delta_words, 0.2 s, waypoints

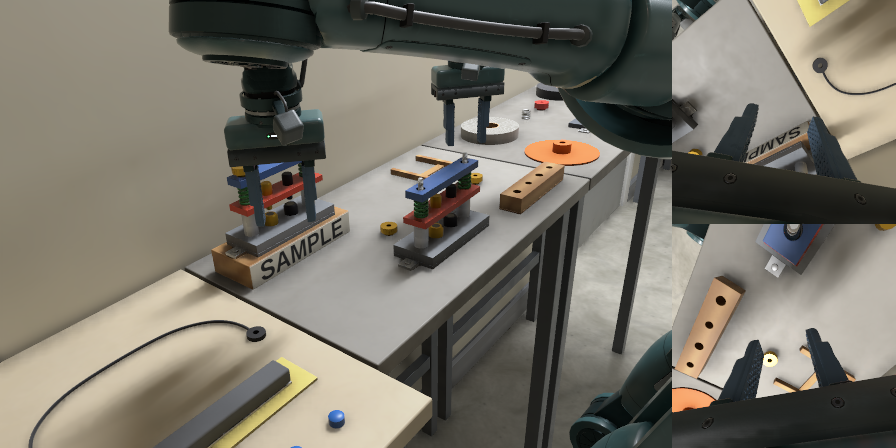R 200 332 959, 0 100 -1, -100 0 -9, 44. L -85 305 645, 0 100 0, -100 0 -6, 51. Base. Camera 456, -3 45 89, 100 7 0

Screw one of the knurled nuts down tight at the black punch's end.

R right 24 down 21 away 43 ccw 14 L up 1 near 1 tipaway 0 B499500500
